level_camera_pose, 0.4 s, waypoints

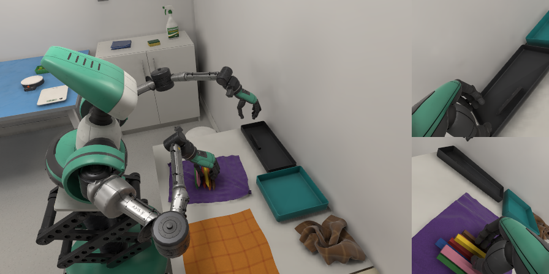R -39 770 730, -1 100 -1, 99 1 17, 22, tips 15 29 124, 21 66 126, 4 65 125, -13 66 122, -28 68 109. L 155 683 989, 0 100 0, -100 0 4, 36, tips 15 -21 124, 21 -72 125, 4 -72 125, -13 -73 122, -28 -75 110. Base. Camera 802, -3 63 78, 100 5 0
R490692432499600499599501517022t500500500i500500500m500500500r500500500l500500500 L539671497500600500400500504036t500500500i500500500m500500500r500500500l500500500 B500500500

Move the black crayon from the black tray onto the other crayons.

R491687432500600499599500517024t500497500i500502499m500503500r501502499l500502500
